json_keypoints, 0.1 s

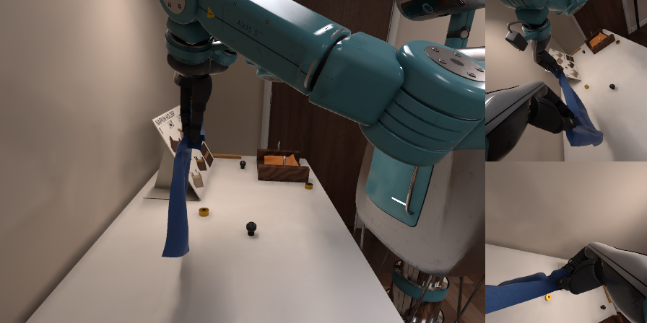R 566 -112 324, 0 0 -100, 71 -70 0, 0, tips 15 40 125, 23 50 126, 4 46 125. L 566 78 326, 0 0 -100, -17 99 0, 0, tips 13 -37 125, 18 -51 126, 4 -50 125. Base. Camera 557 590 436, -14 -94 -30, -99 13 4
{"right": {"points": [566.6, -111.9, 444.3, 559.3, -105.1, 324.3, 573.5, -119.2, 324.3], "thumb": [15.3, 39.8, 124.5], "index": [22.6, 49.9, 125.5], "middle": [3.9, 46.1, 124.8]}, "left": {"points": [566.2, 78.6, 445.5, 564.4, 88.3, 325.5, 567.8, 68.6, 325.6], "thumb": [13.4, -36.9, 125.2], "index": [18.4, -50.9, 125.5], "middle": [4.2, -50.3, 125.1]}, "base": [0.0, 0.0, 0.000]}

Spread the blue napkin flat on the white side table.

{"right": {"points": [567.6, -112.5, 446.7, 559.7, -105.7, 326.8, 573.8, -119.8, 326.7], "thumb": [16.6, 57.1, 117.9], "index": [20.1, 38.0, 120.4], "middle": [4.6, 41.8, 122.7]}, "left": {"points": [567.0, 78.2, 446.5, 565.1, 88.0, 326.5, 568.5, 68.3, 326.5], "thumb": [16.8, -59.3, 116.8], "index": [19.3, -37.3, 119.8], "middle": [4.9, -43.9, 121.7]}, "base": [0.0, -0.2, 0.000]}
